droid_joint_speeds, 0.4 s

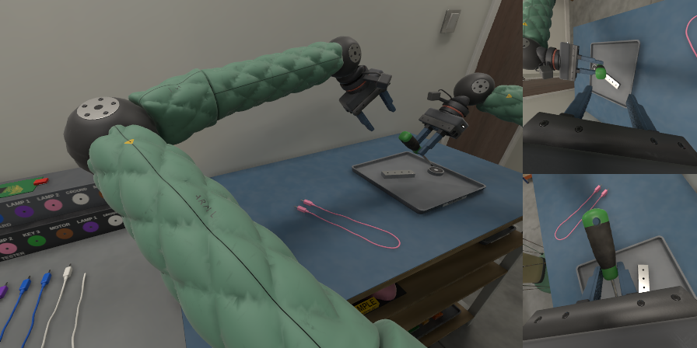R joints 83 48 -66 105 -67 80 -41, 748 -128 156, -8 60 -80, 99 15 2, 26. L joints 113 44 -94 107 125 -58 -113, 732 28 272, 8 -66 -75, -9 74 -66, 62. Torso joints 455. Base. Camera 114 408 487, 86 -6 -51, -10 -99 -4

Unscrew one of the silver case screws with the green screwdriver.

[-0.01, -0.16, 0.02, 0.00, 0.08, -0.24, 0.18, 0.91, 0.00, 0.00, 0.00, 0.00, 0.00, 0.00, 0.00, 0.44, 0.001, 0.000, 0.000, 0.000]
